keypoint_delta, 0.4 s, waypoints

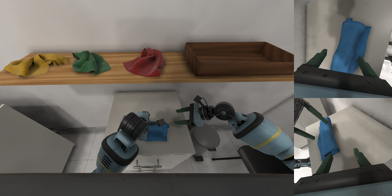R 172 482 284, -74 63 23, 31 0 95, 66. L 1 487 236, 21 87 44, -8 46 -88, 97. Base. Head 0 49. Camera 1323, 0 75 66, 100 0 0

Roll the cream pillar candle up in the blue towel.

R500500500 L500518541498495451503540459 B500500500 E500499
